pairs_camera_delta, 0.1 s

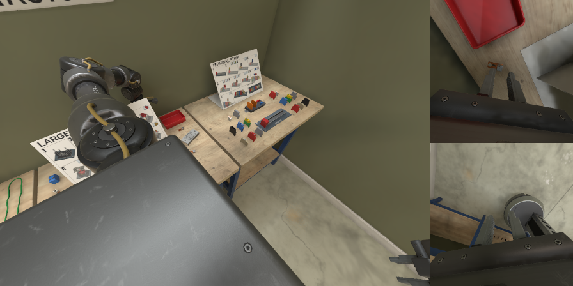R 488 333 374, 0 62 78, -25 76 -60, 30. L -395 -129 872, 7 62 78, -2 78 -62, 25. Base. Head 51 51. Camera 652, 0 -62 -78

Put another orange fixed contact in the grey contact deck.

R: position x=+0 y=+0 z=+0 | L: position x=+0 y=+2 z=+4 | base forward=+0 left=+0 turn_left=+0.0
